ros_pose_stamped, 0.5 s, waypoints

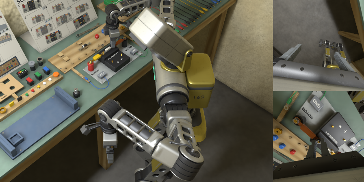R 281 -418 938, 0 0 -100, -23 97 0, 15. L 293 312 1115, 0 0 -100, 0 -100 0, 110. Base. Camera 277 1031 2279, -6 -64 -76, -100 5 4
right_pose: {position: {x: 0.2808, y: -0.4182, z: 0.9383}, orientation: {x: -0.114, y: 0.993, z: 0.002, w: 0.002}}
right_gripper: {position: 0.0151}
left_pose: {position: {x: 0.2927, y: 0.3117, z: 1.1152}, orientation: {x: 1.000, y: 0.000, z: 0.000, w: 0.000}}
left_gripper: {position: 0.1100}
base: {forward: 0.0000, left: 0.0000, turn_left: 0.000}

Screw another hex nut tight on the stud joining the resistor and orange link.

right_pose: {position: {x: 0.2808, y: -0.4180, z: 0.9384}, orientation: {x: -0.080, y: 0.997, z: 0.002, w: 0.002}}
right_gripper: {position: 0.0001}
left_pose: {position: {x: 0.2926, y: 0.3118, z: 1.1151}, orientation: {x: 1.000, y: 0.000, z: 0.000, w: 0.000}}
